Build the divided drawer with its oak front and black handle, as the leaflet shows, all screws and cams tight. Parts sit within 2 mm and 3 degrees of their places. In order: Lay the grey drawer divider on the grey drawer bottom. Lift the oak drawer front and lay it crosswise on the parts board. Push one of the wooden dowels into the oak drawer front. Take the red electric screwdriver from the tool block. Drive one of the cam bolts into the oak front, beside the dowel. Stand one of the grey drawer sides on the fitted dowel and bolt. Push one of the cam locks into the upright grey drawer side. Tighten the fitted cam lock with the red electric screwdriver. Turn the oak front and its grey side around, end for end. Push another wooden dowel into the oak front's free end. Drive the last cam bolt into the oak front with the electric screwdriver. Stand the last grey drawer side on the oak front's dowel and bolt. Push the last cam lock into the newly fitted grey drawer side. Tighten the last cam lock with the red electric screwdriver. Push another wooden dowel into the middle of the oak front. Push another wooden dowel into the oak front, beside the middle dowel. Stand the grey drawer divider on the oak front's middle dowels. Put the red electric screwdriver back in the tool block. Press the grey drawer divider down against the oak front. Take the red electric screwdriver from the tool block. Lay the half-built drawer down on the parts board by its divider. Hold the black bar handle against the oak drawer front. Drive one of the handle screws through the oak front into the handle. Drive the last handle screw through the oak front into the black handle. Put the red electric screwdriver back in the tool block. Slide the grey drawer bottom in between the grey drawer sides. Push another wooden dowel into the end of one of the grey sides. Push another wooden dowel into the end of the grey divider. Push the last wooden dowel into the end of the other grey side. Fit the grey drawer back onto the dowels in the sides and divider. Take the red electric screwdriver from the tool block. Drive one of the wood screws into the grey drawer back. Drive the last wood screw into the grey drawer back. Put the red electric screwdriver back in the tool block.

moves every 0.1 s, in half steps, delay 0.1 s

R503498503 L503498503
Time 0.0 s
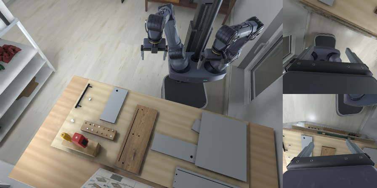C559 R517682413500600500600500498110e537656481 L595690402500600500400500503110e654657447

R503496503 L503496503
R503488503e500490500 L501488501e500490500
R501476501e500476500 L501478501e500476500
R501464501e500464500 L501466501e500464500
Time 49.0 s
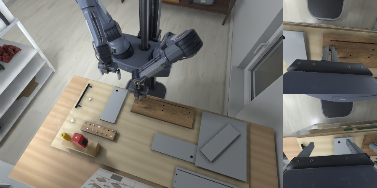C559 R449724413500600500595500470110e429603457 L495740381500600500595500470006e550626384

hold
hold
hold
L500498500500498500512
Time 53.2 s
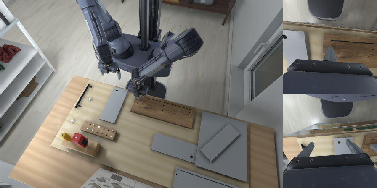C559 R449724413500600500595500470110e429603457 L494739381499600500596501471000e550625384

hold
hold
hold
L507494504
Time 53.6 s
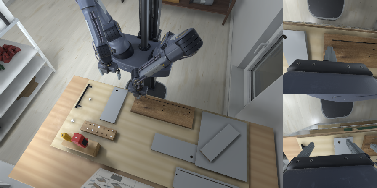C559 R449724413500600500595500470110e429603457 L494739381499600499596501470000e550626384

L507476504
L503458503
R500498503 L500454503
L499470501
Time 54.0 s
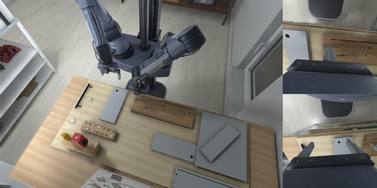C559 R449724413500600500595500470110e429603457 L495734381499600500596501471000e552623387

L499488501
hold
hold
hold
B500500506
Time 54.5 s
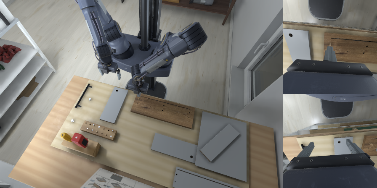C559 R449724413500600500595500470110e429603457 L495731381499600500596501471000e554622389

B499500518
B498500531
B497500544
B496500555
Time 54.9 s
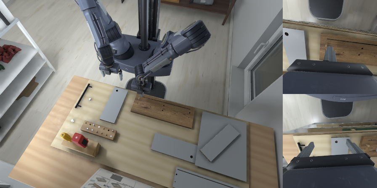C559 R453724410500600500597500476110e430603454 L501731381499600500597501477000e558622391

B495500564
B495500571
B495500576
B494499579
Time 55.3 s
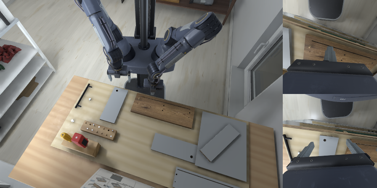C559 R467724404500600500600500495110e436603443 L519731385499600500600501495000e572622405

B494499581
B494500579
B495500574
B495500568
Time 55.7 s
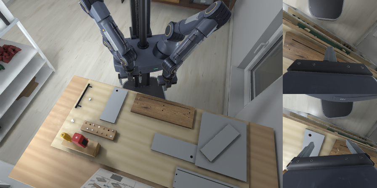C559 R484724400500600500598500518110e445603432 L540731393499600499598501518000e587622425

B496500558
B497500548
B498500537
B498500525
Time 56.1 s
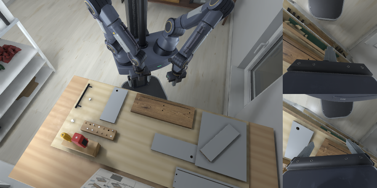C559 R497724400500600500594500533110e454603424 L553731402499600499594501534000e595622442

B499500511
hold
hold
R491494489500502500460
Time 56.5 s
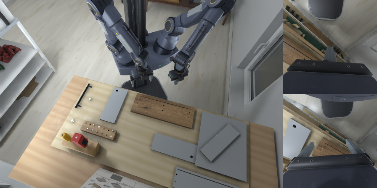C559 R499724400500600500593500536110e457603422 L555731404500600499593501537000e597622446

R479488476499506499460
R463478451497510500460
R449472434497512500500
R440466420497516500466
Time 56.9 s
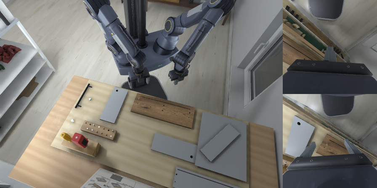C559 R494721393500600499595500532092e453603423 L555731403500600499593501537000e597622446

R436466416496518502500
R435464413496516502500
R435464413494516500500
R437464414494516500500
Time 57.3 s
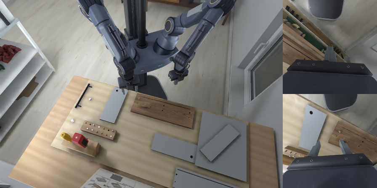C559 R480713375500600497598501520065e446604425 L555732403500600499593501537000e597622446

R437464414496518502500
R437464414497518500500
R435464413496518499500
R435464413494516500500
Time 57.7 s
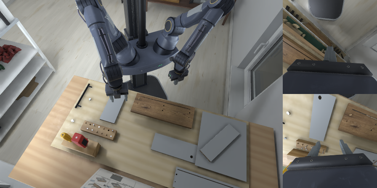C559 R467706357500600494600501508065e445605423 L555732403500600499593501537000e597622446

R438464416496516502500
R435462413496518502500
R437464414494518500500
R437464414494516500500
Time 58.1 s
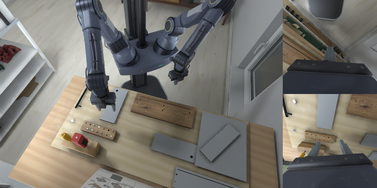C559 R453699339498600492600501496065e446607416 L555732403500600499593501537000e597622446

R437464414494516500500
R438464416494516500500
R435464413496518499500
R437464414496518499500
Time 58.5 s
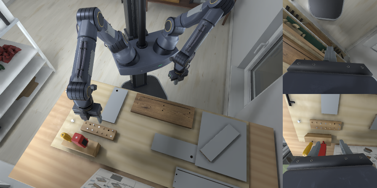C559 R439691321498599489599501484065e447613405 L555731403500600499593501537000e596622446

R437466417494516500500
R445474427496514502500
R455486439496512502500
R474510463497508500500
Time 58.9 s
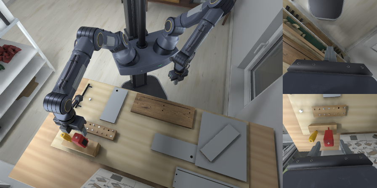C559 R427686305496599488596500473065e446625391 L555731403500600499593501537000e596621446

R491524486
R499520499
hold
R500500503
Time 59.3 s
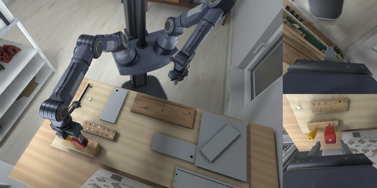C559 R424690301496599487595500470065e444631385 L555731403500600499593501537000e596621446

hold
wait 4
R504496504
hold
hold
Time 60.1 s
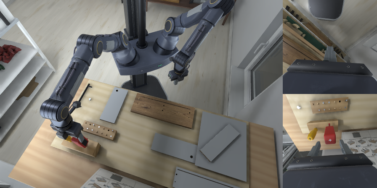C559 R425690301496599487596500470065e445631386 L555731403500600499593501537000e596622446

hold
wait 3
R502510510
R505522515499498501500
R505536515
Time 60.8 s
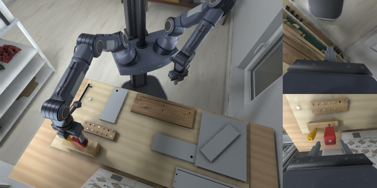C559 R425691302496599487596500470065e445630386 L555732403500600499593501537000e596622446

R502544507
R499554499
R498560496
R500554494
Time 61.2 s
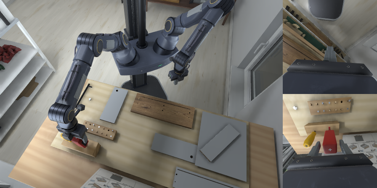C559 R425701302496599487596500471065e445629386 L555732403500600499593501537000e597622446

R500548497499500499500
R500536497
R499524499
hold
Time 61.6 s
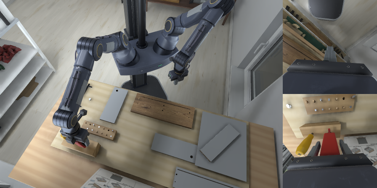C559 R425711301496599486596500471065e444633384 L555731403500600499593501537000e596622446

R501502501
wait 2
R500498503500500500460
R500498503500500500460
R502498504500500500460
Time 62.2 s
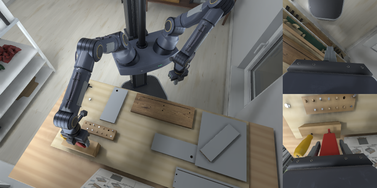C559 R425712301496599486596500471065e444634383 L555731403500600499593501537000e596621446

R502496504499500501460
R500496503499500501460
R500496503500500500490
R500496503500500500490
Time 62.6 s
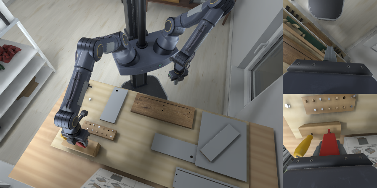C559 R425712301496599486596500471042e444633383 L555732403500600499593501537000e596622446

R500496503500500500490
hold
hold
hold
hold
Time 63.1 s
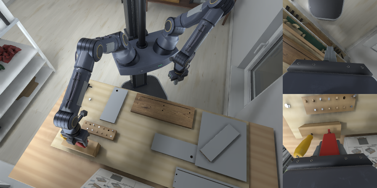C559 R425712301496599486596500471042e444634383 L555731403500600499593501537000e596621446

hold
hold
hold
R500488503
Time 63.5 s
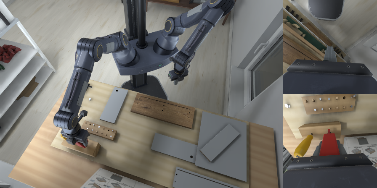C559 R425712301496599486596500471042e444634383 L555731403500600499593501537000e596621446

R500478503
R500458503
R502446504
R502434504
